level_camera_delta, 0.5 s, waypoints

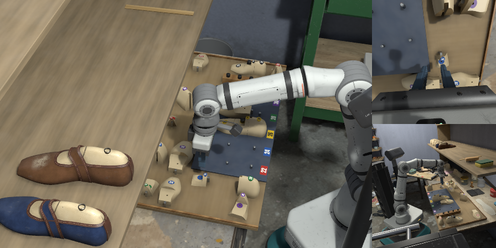R 56 1206 1095, 0 100 1, -23 1 -97, 28. Base. Camera 1293, 0 70 72, 100 0 0

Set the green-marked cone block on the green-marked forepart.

R380513433499500500500
